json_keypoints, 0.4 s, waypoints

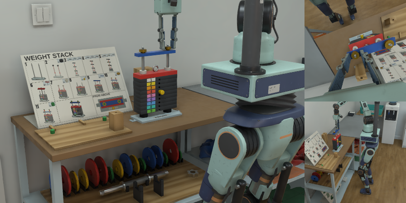R 443 42 288, 0 0 -100, 9 100 0, 38. Base. Camera -852 1012 502, 79 -55 -27, -57 -82 0
{"arm": {"points": [443.1, 42.7, 408.4, 440.1, 13.5, 288.5, 445.3, 71.2, 288.3]}, "base": [0.0, 0.0, 0.000]}

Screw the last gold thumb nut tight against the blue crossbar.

{"arm": {"points": [443.0, 42.3, 408.4, 447.7, 13.8, 288.4, 437.6, 70.9, 288.4]}, "base": [-0.1, -0.4, 0.000]}
